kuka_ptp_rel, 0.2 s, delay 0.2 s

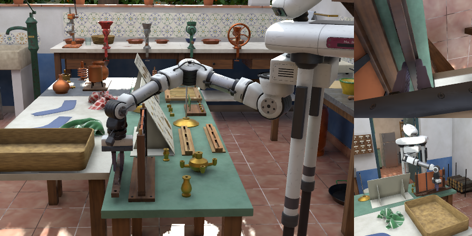R joints 6 105 -109 85 -72 73 -47, 725 316 55, 0 -1 -100, 86 51 0, 13. Torso joints 569. Base. Camera -144 1582 690, 43 -86 -28, -89 -45 1

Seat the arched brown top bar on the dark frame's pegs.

PTP_REL {A1 0.68, A2 1.84, A3 4.28, A4 -1.30, A5 1.30, A6 4.78, A7 -0.65}
GRIP(0.0)
